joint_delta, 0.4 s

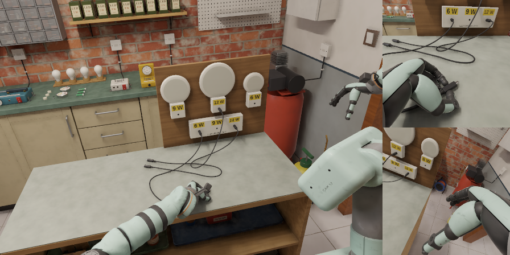R joints 141 92 -83 104 -106 94 -142, 527 -242 279, 8 37 -93, 98 -21 0, 81, tips 13 -10 103, 18 89 104, 3 90 105. L joints 63 88 -49 126 -141 41 -84, 560 190 -1, 18 -70 -70, -97 -25 0, 5, tips 15 -26 90, 15 -51 91, 6 -36 63. Torso joints 121. Base. Camera -130 352 677, 85 -15 -50, -20 -98 -6

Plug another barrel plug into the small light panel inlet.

L500500500500500500500501t499504500i501507500m500500500
